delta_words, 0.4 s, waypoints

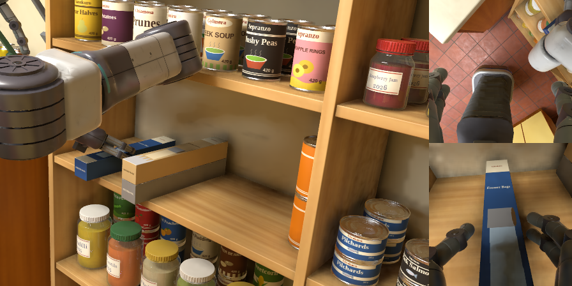R -216 429 1188, 56 53 64, 75 0 -66, 66, tips 0 -42 145, 12 41 147, -12 41 147. L -464 157 1011, 0 100 0, 99 0 10, 126, tips 0 75 145, 12 -74 147, -12 -74 147. Camera 1279, 3 31 95, 100 -9 0

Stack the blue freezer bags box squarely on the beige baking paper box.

R right 2 down 16 away 2 tipaway 0 close 14t500508500i500492500m500492500 L right 0 tipaway 0
